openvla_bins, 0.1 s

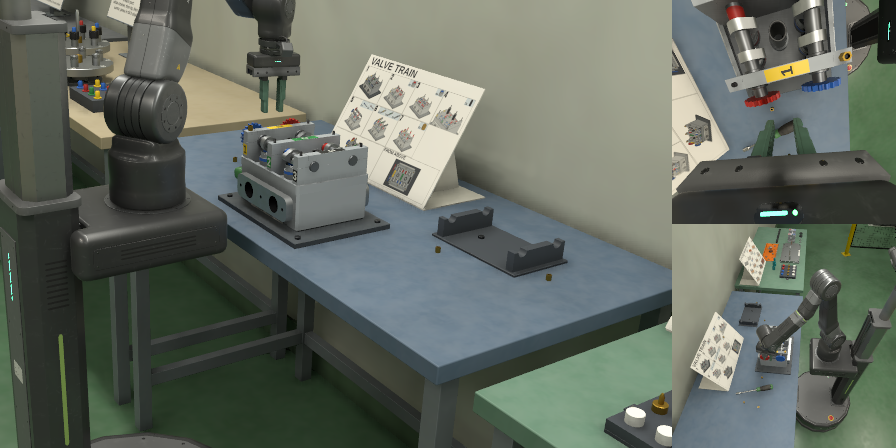R -144 -264 2034, -6 93 36, -89 11 -43, 26. Base. Camera 695, 5 -93 -36

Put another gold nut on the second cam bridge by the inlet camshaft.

130 138 142 129 114 123 60 128 128 128
